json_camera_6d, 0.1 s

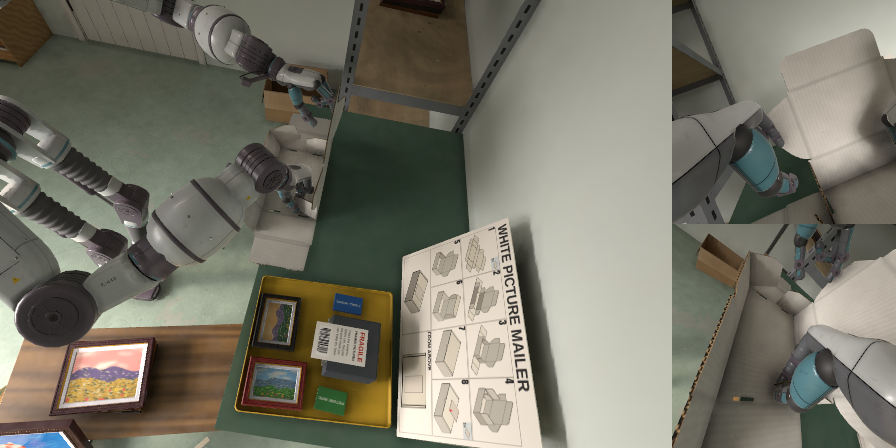R -101 -59 974, 7 65 76, 52 -67 53, 0, tips 21 40 153, 26 57 151, 8 57 79. L -37 -313 1017, 44 72 54, -85 15 50, 34, tips 21 -21 153, 21 -96 155, 9 -54 93. Base. Camera 1692, 12 -50 -86
{"right": {"position": [-0.101, -0.059, 0.974], "rotation": [-0.853, -0.356, 0.383, 0.518, -0.672, 0.529], "gripper": 0.000, "thumb": [0.021, 0.040, 0.153], "index": [0.026, 0.057, 0.151], "middle": [0.008, 0.057, 0.079]}, "left": {"position": [-0.037, -0.313, 1.017], "rotation": [-0.274, 0.681, -0.680, -0.854, 0.154, 0.498], "gripper": 0.034, "thumb": [0.021, -0.021, 0.153], "index": [0.021, -0.096, 0.155], "middle": [0.009, -0.054, 0.093]}, "base": [0.000, 0.000, 0.000]}

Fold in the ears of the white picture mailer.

{"right": {"position": [-0.105, -0.046, 0.991], "rotation": [-0.855, -0.362, 0.372, 0.515, -0.676, 0.527], "gripper": 0.000, "thumb": [0.023, 0.055, 0.149], "index": [0.027, 0.054, 0.150], "middle": [0.008, 0.056, 0.078]}, "left": {"position": [-0.071, -0.323, 1.028], "rotation": [-0.294, 0.669, -0.683, -0.873, 0.102, 0.477], "gripper": 0.035, "thumb": [0.021, -0.021, 0.153], "index": [0.021, -0.096, 0.154], "middle": [0.009, -0.055, 0.093]}, "base": [0.000, 0.000, 0.000]}
